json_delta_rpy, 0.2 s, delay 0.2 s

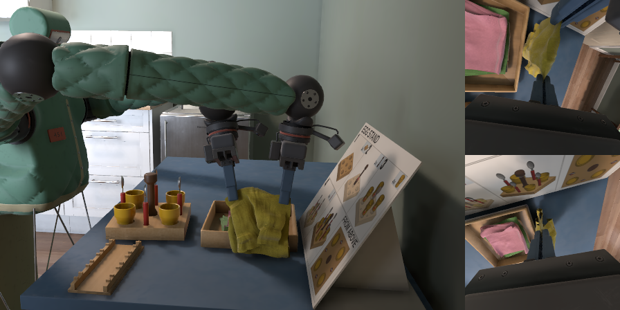R 913 -394 134, -11 -7 -99, 13 -99 6, 3. L 806 -404 133, 25 -33 -91, 12 -92 37, 2. Base. Camera 994 -1276 419, -21 95 -22, 98 22 2

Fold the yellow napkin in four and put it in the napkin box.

{"right": {"position": {"x": -1.2, "y": 13.8, "z": -0.7}, "rotation": {"roll": -0.6, "pitch": -0.3, "yaw": 0.0}, "grip": 0.05}, "left": {"position": {"x": -0.9, "y": 13.5, "z": -1.7}, "grip": 0.00}}
